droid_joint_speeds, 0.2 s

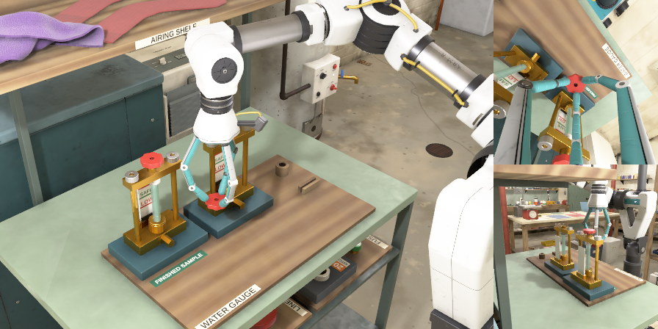R joints 116 1 -102 74 -65 86 143, 490 169 166, 1 1 -100, -28 96 0, 29, tips 0 -20 197, 20 9 198, -18 12 198. Torso joints 335. Base. Camera -220 805 889, 58 -59 -56, -70 -71 2

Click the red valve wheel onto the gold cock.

[0.20, 0.32, 0.01, -0.05, 0.15, 0.24, -0.28, 0.92, 0.000, 0.000, 0.000, 0.000, 0.000, 0.000, 0.000, 0.000, 0.000, -0.003, 0.000, 0.000, 0.00]
